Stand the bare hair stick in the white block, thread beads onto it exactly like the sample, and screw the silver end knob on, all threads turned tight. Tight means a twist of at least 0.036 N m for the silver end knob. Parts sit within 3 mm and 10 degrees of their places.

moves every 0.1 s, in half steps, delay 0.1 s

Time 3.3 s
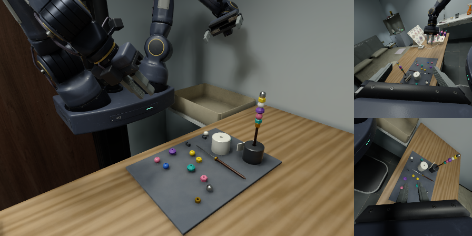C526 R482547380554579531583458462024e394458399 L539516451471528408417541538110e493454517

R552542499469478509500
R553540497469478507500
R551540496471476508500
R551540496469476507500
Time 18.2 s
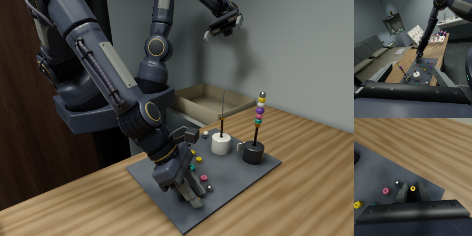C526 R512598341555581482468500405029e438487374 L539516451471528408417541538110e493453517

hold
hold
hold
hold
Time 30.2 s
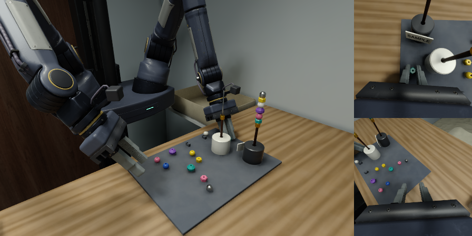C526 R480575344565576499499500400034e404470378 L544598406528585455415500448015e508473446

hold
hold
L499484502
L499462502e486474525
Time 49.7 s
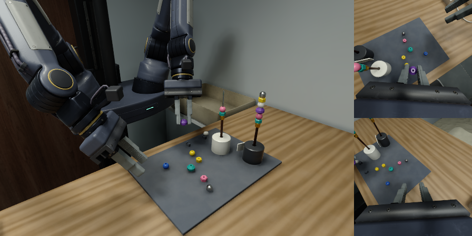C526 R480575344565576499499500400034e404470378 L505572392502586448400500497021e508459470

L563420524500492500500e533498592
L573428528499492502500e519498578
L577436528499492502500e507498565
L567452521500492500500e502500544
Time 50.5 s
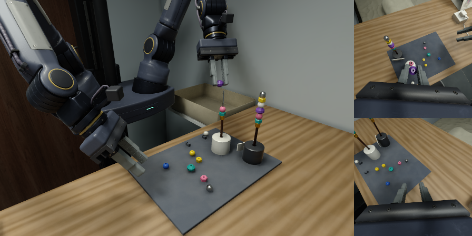C526 R480575344565576499499500400034e404470378 L531546399506585448401499487021e517458498

hold
hold
L499498502
hold
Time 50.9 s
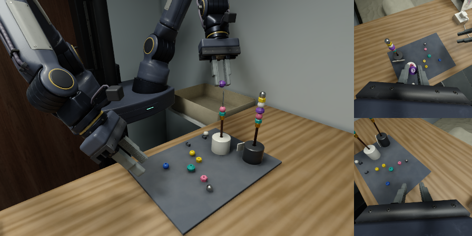C526 R480575344565576499499500400034e404470378 L532546398507585448401500487021e518459496

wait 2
L498498499
L500500496
L501500492
L501500492e514506492
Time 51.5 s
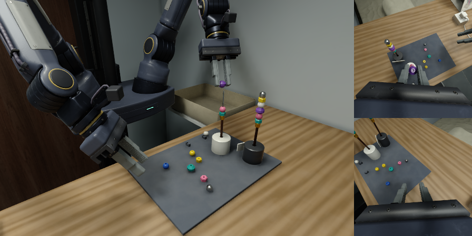C526 R480575344565576499499500400034e404470378 L532546397507585448401500487021e518459496

L501500492e514506492
L501500492e510506491
L501498492
L501498492
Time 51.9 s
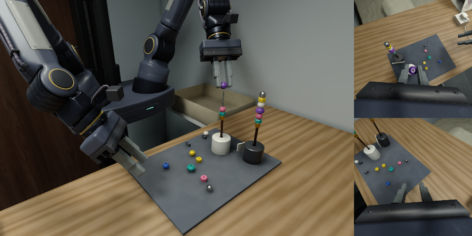C526 R480575344565576499499500400034e404470378 L532547394507585448401500487021e520460494

L500502494
L500506496
L500508500
L499508502
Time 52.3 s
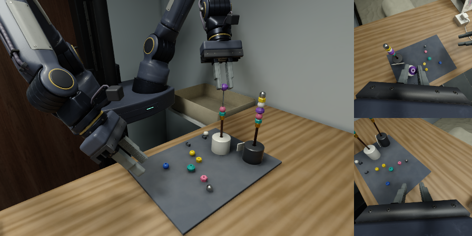C526 R480575344565576499499500400034e404470378 L533548393507585448401500487021e521461493

L499506504
L499502502
hold
hold
hold
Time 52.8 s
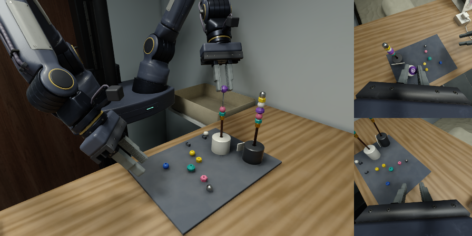C526 R480575344565576499499500400034e404470378 L533549393507585448401500487021e521461492

L499510502
L499522502
L502536501
L502542501
L502538501
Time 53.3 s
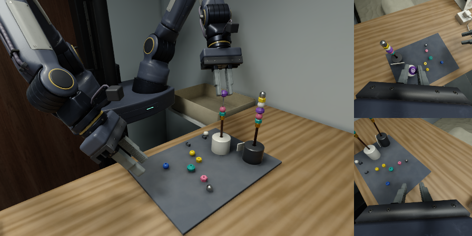C526 R480575344565576499499500400034e404470378 L533553393507585448401500487021e522462490

L501528503501500498513
L499514502
L499504502500500500500
hold
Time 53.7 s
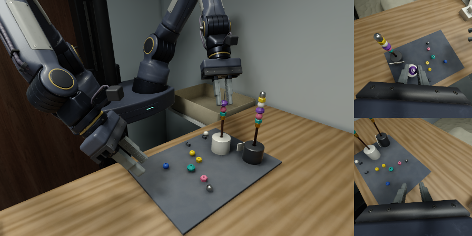C526 R480575344565576499499500400034e404470378 L533560393507585448401500487023e524463486

L499498502
hold
hold
hold
L498498516
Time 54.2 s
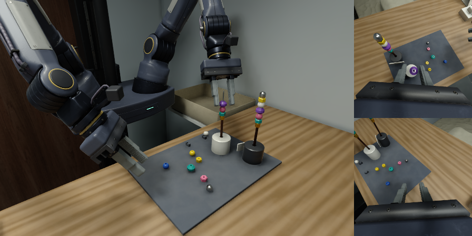C526 R480575344565576499499500400034e404470378 L533560393507585448401500487034e524463486

L495496535500500500497
L489500556500504500500
L487510568500510500500
L484532558500520500500
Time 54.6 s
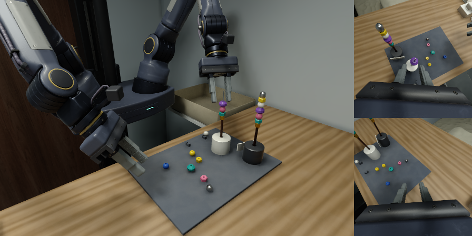C526 R480575344565576499499500400034e404470378 L532560401506585448401500489031e523462492

L482552542500530500500e549530523
L481562533502536501500e569546516
L483562532502534501500e565550514
L481562531500534500500e560552512
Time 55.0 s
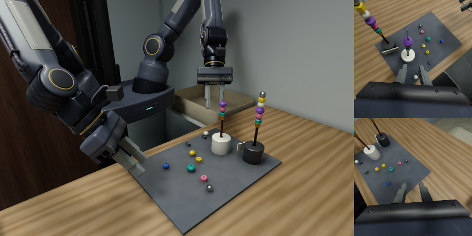C526 R480575344565576499499500400034e404470378 L528572410493586449401500513031e534469498

L481560531500536500500e558554511
L485554528500532500500e552552509
L486548525500526500500
L490540515500516500500
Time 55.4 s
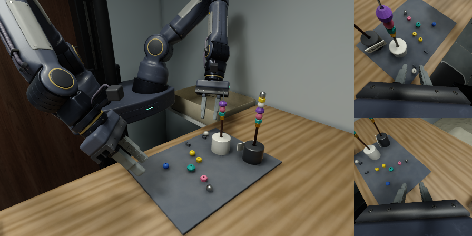C526 R480575344565576499499500400034e404470378 L526583416483586451406500534031e542477500

L495532509
L499518504500502500500
hold
L499498502
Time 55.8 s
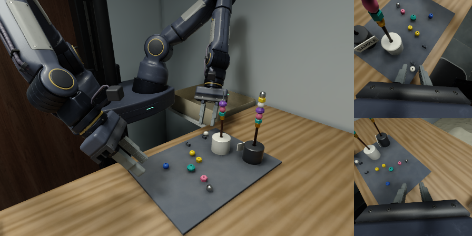C526 R480575344565576499499500400034e404470378 L525589417480585452408500539031e547483499

hold
hold
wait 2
L496512499
L496524494
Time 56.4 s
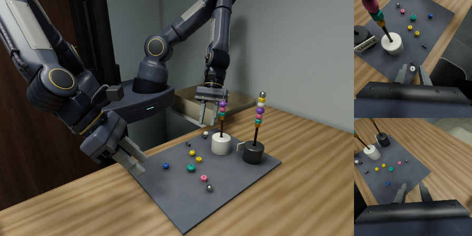C526 R480575344565576499499500400034e404470378 L525589417480585452408500539031e547483499

L496532494502500501500
L496532494
L497528497
L498520499
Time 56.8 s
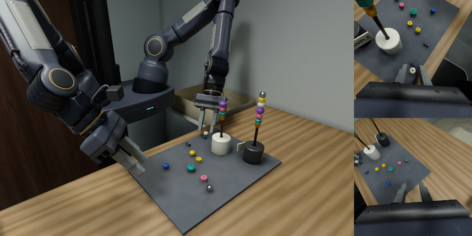C526 R480575344565576499498500400034e404470378 L524596416480586453408499539031e549485493

L499510502
hold
hold
L499500502501500498481
hold
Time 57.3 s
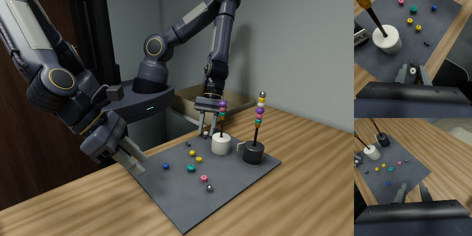C526 R480575344565576499499500400034e404470378 L524598416480586453408500539031e549486491

L497498501
hold
hold
hold
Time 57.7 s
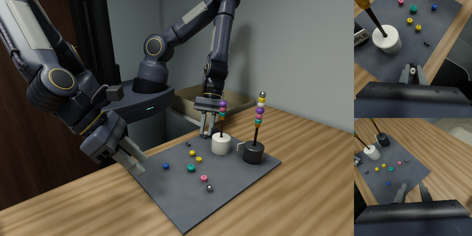C526 R480575344565576499499500400034e404470378 L524598416480586453408500539017e549486490

hold
L499500502500500500494
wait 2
L500482500
L501462498500498500500
L504432491498490499500
L507412481498480499500
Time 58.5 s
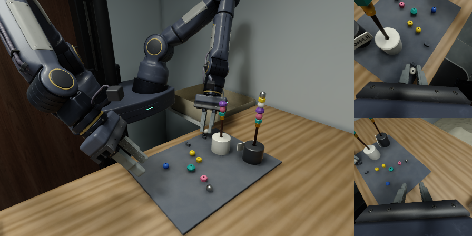C526 R480575344565576499499500400034e404470378 L524594416481586453408500538017e548484492

L511400472500472500500
L513400466499468502500
L516400463497466501500
L516400463498466499500e436448505
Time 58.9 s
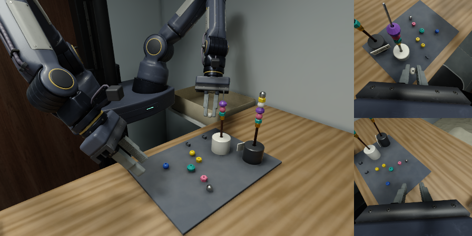C526 R480575344565576499499500400034e404470378 L527575410490586450402500520017e537472498

L518398464500466500500e437454503
L515404467500468500500
L513422471498474499500
L510444474498480499500
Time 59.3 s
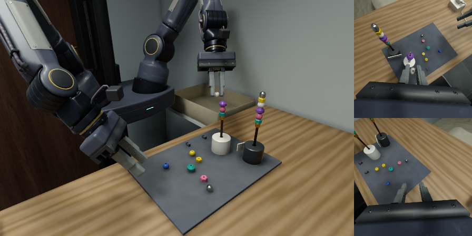C526 R480575344565576499498500400034e404470378 L530554402502586449400500496017e524463499

L509468476500488500500
L504486478
L501496487
hold
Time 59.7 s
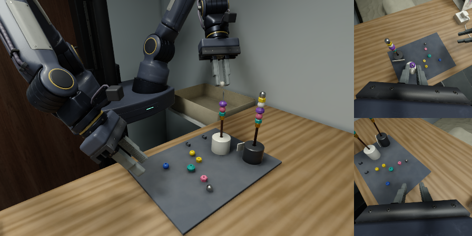C526 R480575344565576499499500400034e404470378 L532546397507586449401500486017e522461497

hold
L499500502
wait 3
L500498500
L501498496
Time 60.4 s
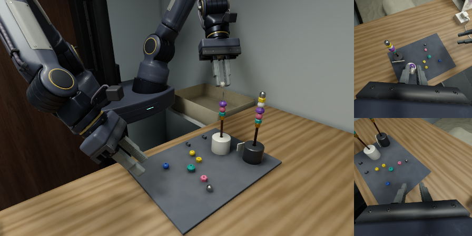C526 R480575344565576499499500400034e404470378 L532546396507586449401500486017e523462497

L501500492
L501500492
L501500492
L501498492
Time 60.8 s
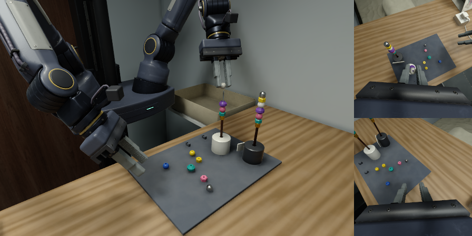C526 R480575344565576499499500400034e404470378 L532546394507586449401500486017e523462495

L501502492
L501506496
L500508500
L499508502
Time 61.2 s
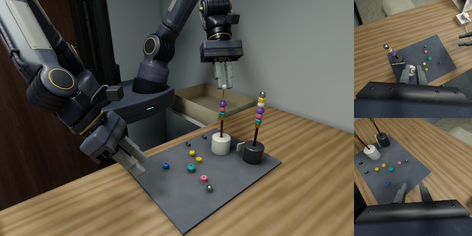C526 R480575344565576499499500400034e404470378 L533547393507586449401500486017e525463493

L499506502
hold
hold
hold
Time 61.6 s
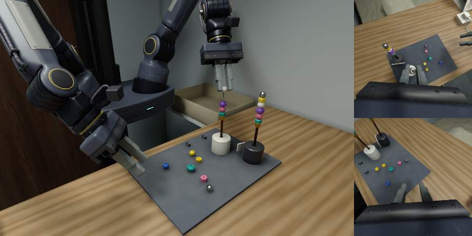C526 R480575344565576499499500400034e404470378 L533549393507586449401500486017e525463493

L500510500
L500524500
L500532500
L502528501500500500517
hold
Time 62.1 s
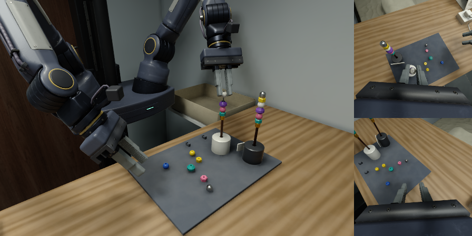C526 R480575344565576499499500400034e404470378 L533554392507586449401500486017e527464490

L499504502
hold
hold
hold
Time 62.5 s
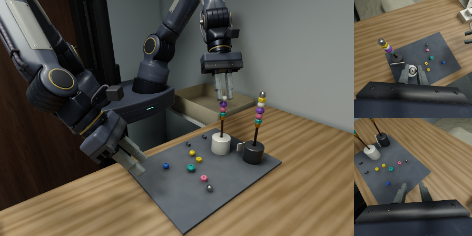C526 R480575344565576499499500400034e404470378 L533555392507586449401500486026e527465490

hold
hold
R511502515499504502496 L497496518
R527508530499512502500 L496496537498502499500
R549512551500520504500 L508496557496504499500
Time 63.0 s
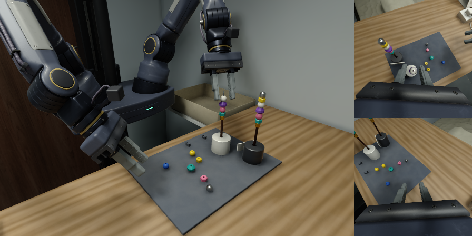C526 R481575345564577499497500400034e405470379 L533555393507586449401500486034e526464491

R564518567502528507500 L526496566494508500500
R575520578502530507500 L558498555491514501500
R574522582502532507500 L584502532487520501500
R571522579502532507500 L593504519485524501500
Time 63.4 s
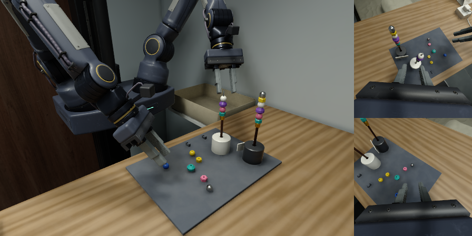C526 R494579357560579488479501402030e413470380 L539554405504583445400500492034e526464503

R572520579502532507500 L593502521485524499500e579578562
R568520575502530507500 L572500519488518498500e566576556
R560520568500528506500 L546500513492510499500e545560539
R540524547500520504500 L521500506e525536518
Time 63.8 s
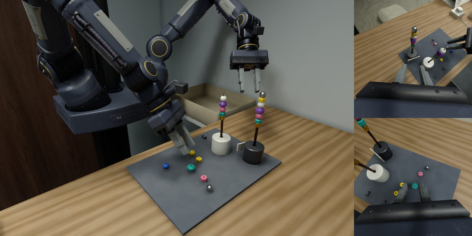C526 R509584373551582476458500409030e430474381 L557555409495577437400500508034e540478515

R519524522 Le509512504
R504516506500504500500
L496498499
hold
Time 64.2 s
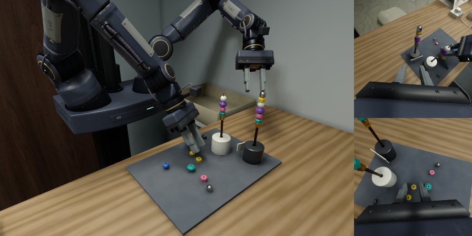C526 R515589380547584472449499414030e440478383 L560555409494577436401500510034e543482517

hold
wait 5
R496498499 L496498499
hold
L496498500
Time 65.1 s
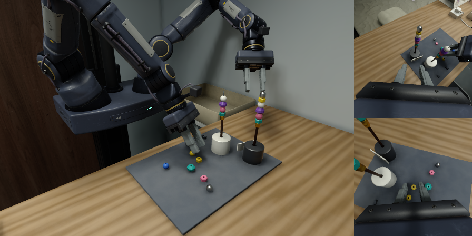C526 R515589380547584471449499414030e440478383 L560555409494577436400500510034e543482517

L496498500
hold
R498502499
R501512498
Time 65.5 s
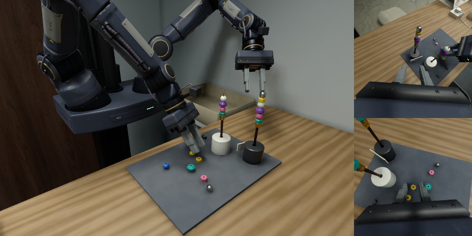C526 R515589380547584471449499414030e440478383 L560555409494577436400500510034e543482517

R503524497501500498500
R503532497
R503534497
R500528500
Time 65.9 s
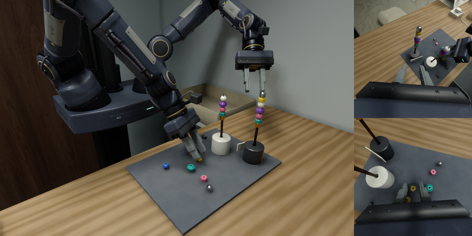C526 R516594379547583472449500414030e442482381 L560555409494577436400500510034e543482517

R500520500
R498510499
hold
hold
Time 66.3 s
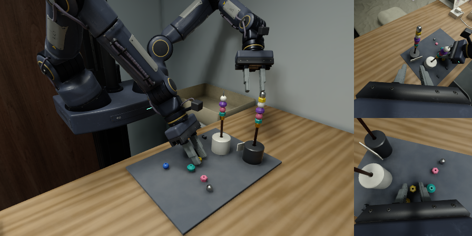C526 R516598379547583472449500414030e445486379 L560555409494577436400500510034e543482517

R497498501501500498482
hold
R497500501500500500500
hold
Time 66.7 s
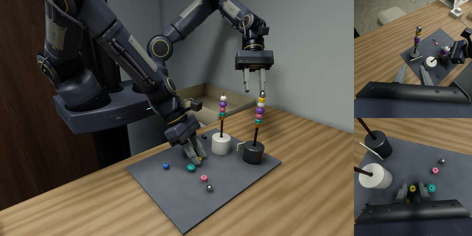C526 R516598379548583472449500414030e444486378 L560555409494577436400500510034e543482517

hold
hold
hold
hold
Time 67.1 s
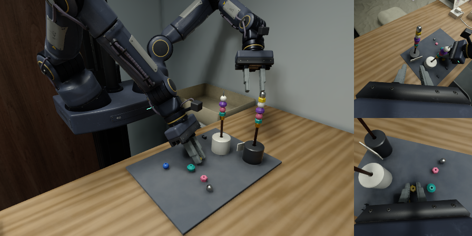C526 R516598379548583472449500414016e445486378 L560555409494577436400500510034e543482517

hold
R498498499500500500495
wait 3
R497482501
R499460504500498500500
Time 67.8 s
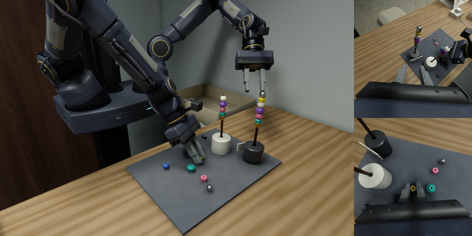C526 R516598379547583472449500414016e445486379 L560555409494577436400500510034e543482517

R505434510500492500500
R510414519500486500500
R516402530500478500500
R521398536500474500500
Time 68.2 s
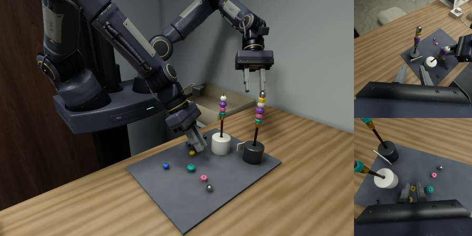C526 R517586381549583474454500411016e440476385 L560555409494577436400500510034e543482517

R522398536500472500500
R521402536502472501500
R521402536502472501500
R521404534500474500500
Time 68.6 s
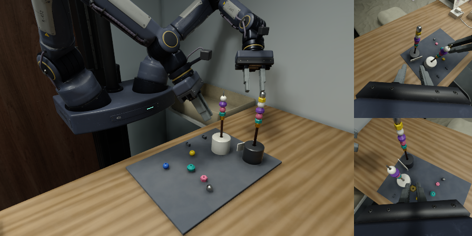C526 R522564388553583484471500404016e429469387 L560555409494577436400500510034e543482517

R521418529500476500500
R519442522500482500500
R521466512500490500500
R520486503
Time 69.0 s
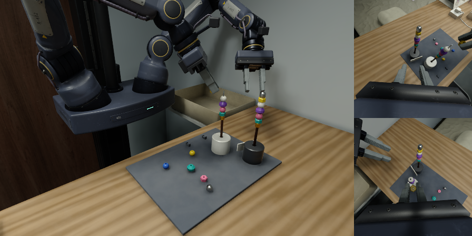C526 R527548394555584493488500401016e424469384 L560555409494577436400500510034e543482517

R513496501
hold
R498498499
hold
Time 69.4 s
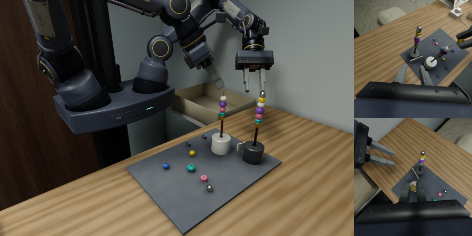C526 R530546394555584494489500401016e426470384 L560555409494577436400500510034e543482517

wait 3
R500500500
R504500500
R506500500
R508500501
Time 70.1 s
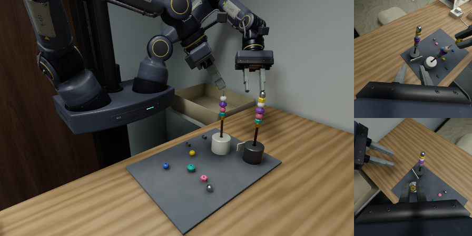C526 R531546394555584494489500401016e426470384 L560555409494577436400500510034e543482517

R508500501
R509500499
R505502498
R503506499
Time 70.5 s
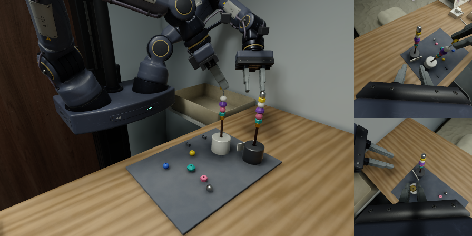C526 R534547394554584494489500401016e429472383 L560555409494577436400500510034e543482517

R500508500
R499508502
R497510501
R497510501
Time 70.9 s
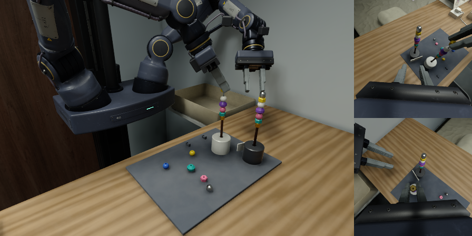C526 R534549394555584494489500401016e430472383 L560555409494577436400500510034e543482517

R498510499
R500508500
R499506502
R497502501
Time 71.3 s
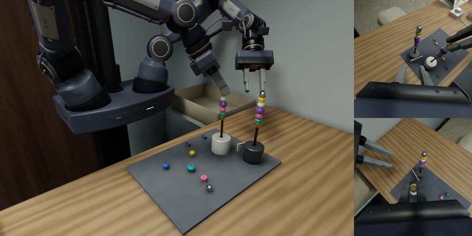C526 R535551394555584494489500401016e431473383 L560555409494577436400500510034e543482517

hold
hold
R497498501500500500518
hold
hold
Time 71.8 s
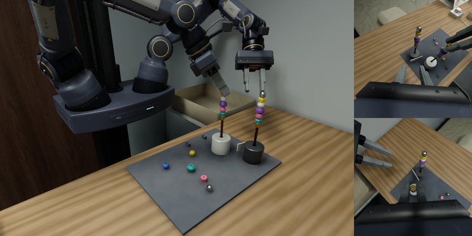C526 R535551394555584494489500401016e431473383 L560555409494577436400500510034e543482517

hold
hold
hold
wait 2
R478498502
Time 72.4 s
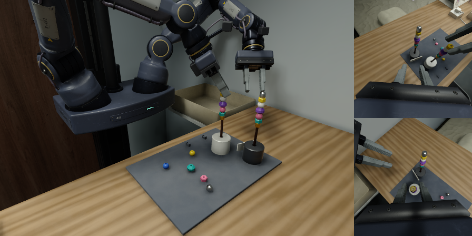C526 R535551394554584494489500401034e431473383 L560555409494577436400500510034e543482517

R458496503500498500496
R445500498497492501500
R442510489496486505500
R461524474494478510500
